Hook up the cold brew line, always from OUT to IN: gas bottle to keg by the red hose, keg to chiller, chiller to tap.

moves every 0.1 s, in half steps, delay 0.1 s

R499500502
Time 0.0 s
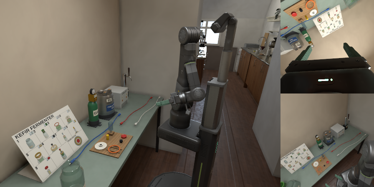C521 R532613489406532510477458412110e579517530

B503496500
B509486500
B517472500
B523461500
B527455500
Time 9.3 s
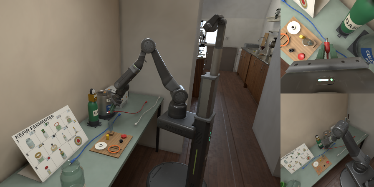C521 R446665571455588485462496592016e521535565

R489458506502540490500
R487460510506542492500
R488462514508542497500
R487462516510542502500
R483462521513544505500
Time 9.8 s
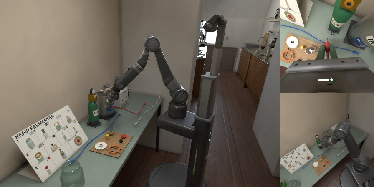C521 R443655573458591507499492600016e527532560

R475462522515544511500
R466464525515538517500
R459468526514532519500
R460478522507520514500
R464490518501508507500
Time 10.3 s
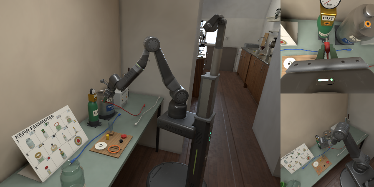C521 R433646579454583531531483593016e524533559

R475496513
R481498509
hold
hold
hold
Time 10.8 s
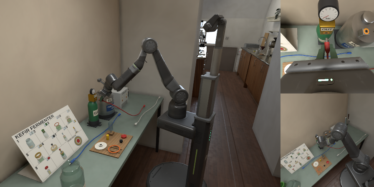C521 R428646581453583531532483593016e521535559

hold
hold
R504498502
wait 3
R494498504500502500500
R486496507
R482498507501502498500
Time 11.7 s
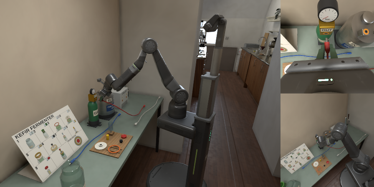C521 R426646582454583531533483593016e520536559

R484498508
R484498506
R488500508
R486500507
R483498510
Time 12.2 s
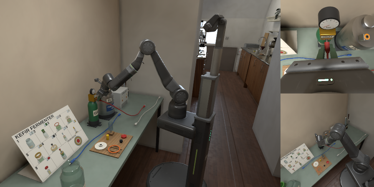C521 R422646583455583532533483593016e517538560

R474498511500500504500
R469496513501498507500
R463494515502496510500
R459494515
R461496516
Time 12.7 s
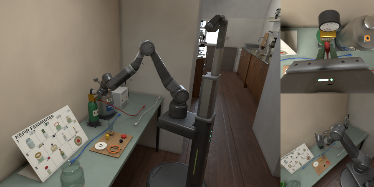C521 R421646584455584531533483593017e516539560

R466496514
hold
hold
R459496515
R454496517
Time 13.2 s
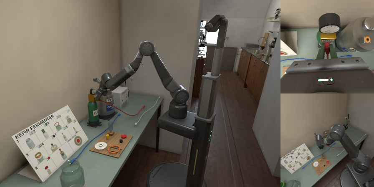C521 R419646584455584531533483593016e515540560

R456496516
R461496516
hold
hold
R476496510501498507500
R491496507503500503500
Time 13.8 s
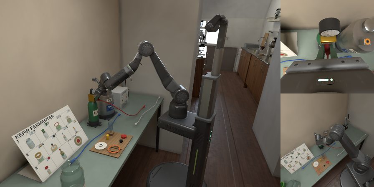C521 R418646585456584531533483593016e514540560

R498498504502502501500
R506498502
R506498502
R506498502501502498500
hold
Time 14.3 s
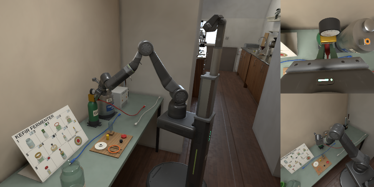C521 R418646585456584532534483593016e515539560

hold
R506498502500502500516
R503498503
hold
R504496502
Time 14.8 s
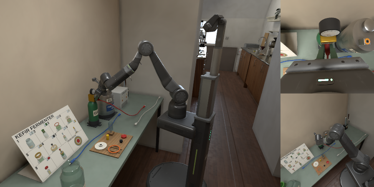C521 R419646585456584532534483593022e515539560

hold
R506492496
R512480492
R520468489
R531458489
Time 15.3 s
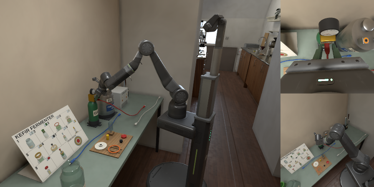C521 R420643584456584532534482592032e518537559

R543454496500502500500
R565458516500508500500
R588472539497516501500
R598488561494524504500
R599504574493532506500
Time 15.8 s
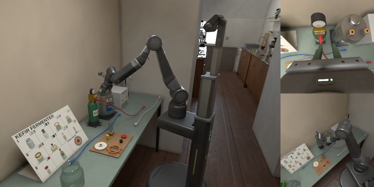C521 R437634588458584535542484589032e534528562

R594518581492538508500
R591528584492542508500
R587534587491546507500
R583538587491548507500
R580542588493548506500
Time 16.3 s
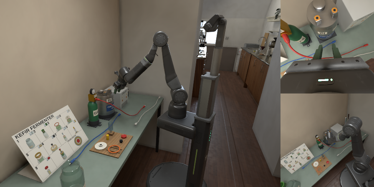C521 R461641611467585542574495567032e541525571

R578546589494548504500
R578546589494548504500
R576548588494550504500
R576548588497550503500
R575550586498548504500
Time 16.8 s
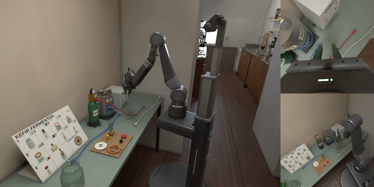C521 R482654635485587548596502527032e535529584

R575550586498546504500
R575552586499546502500
R575552586500544500500
R574554583500542500500
R575560579501540498500
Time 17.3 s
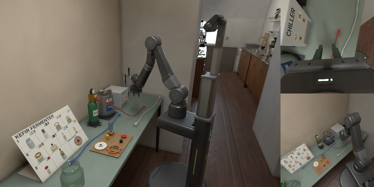C521 R503668659505587549599504484032e530538604

R571564573502534496500
R560566560500526496500
R545564543497520497500
R527558524499510497500
R512546507501504498500
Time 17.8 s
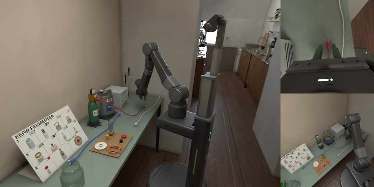C521 R518686676520587544591500459032e526552624

R503526499
hold
hold
hold
hold
hold
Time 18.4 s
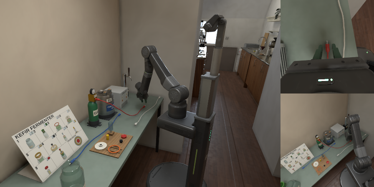C521 R519691676521587544591500458032e525555626

R499498497
hold
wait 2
R499520497
R498542495497498501500
R498552495
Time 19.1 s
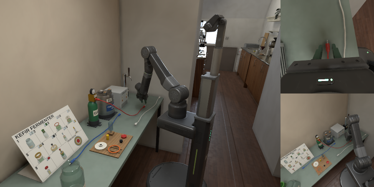C521 R518696676520588544591500459032e523559629

R500548496499500502500
R502536496
R501520498
R501508498
hold
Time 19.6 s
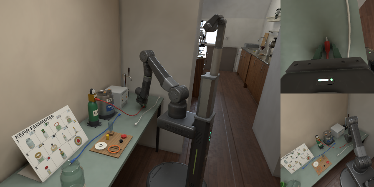C521 R518705675520588543591500458032e521566634

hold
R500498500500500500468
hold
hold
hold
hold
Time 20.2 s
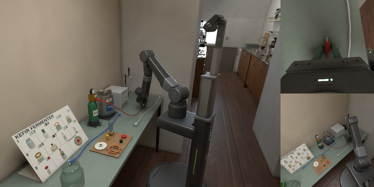C521 R518705676520588543591500458028e521566634

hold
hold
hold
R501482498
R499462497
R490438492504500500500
